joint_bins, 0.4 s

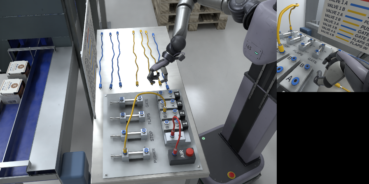R joints 55 79 96 128 23 41 -71, 453 -164 71, 18 49 -85, 94 -34 0, 14, tips 14 21 91, 14 58 91, 5 36 62, -8 34 56. Torso joints 846. Base. Camera 878 550 893, -29 -62 -73, -91 42 -1

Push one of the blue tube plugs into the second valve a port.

113 156 105 140 70 107 168 45 128 128 128 128 128 128 128 128 128 128 128 128 128 128 128 128
